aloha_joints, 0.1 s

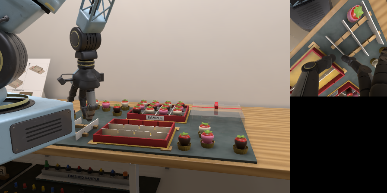R joints 42 38 67 143 -65 32 13, 451 137 93, 5 12 -99, 42 90 13, 16, tips 0 -21 176, 30 124 158, 0 19 178, -30 124 157. Torso joints 548. Camera -206 -567 353, 81 54 -21, 55 -83 -2
[0.735, 0.659, 1.167, 2.488, -1.141, 0.557, 0.228, 0.10, 0.000, -0.021, 0.176, 0.030, 0.124, 0.158, 0.000, 0.019, 0.178, -0.030, 0.124, 0.157, 0.548]

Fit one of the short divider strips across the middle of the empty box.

[0.660, 0.698, 1.193, 2.471, -1.138, 0.603, 0.152, 0.11, 0.000, -0.020, 0.176, 0.030, 0.125, 0.157, 0.000, 0.020, 0.178, -0.030, 0.124, 0.157, 0.548]
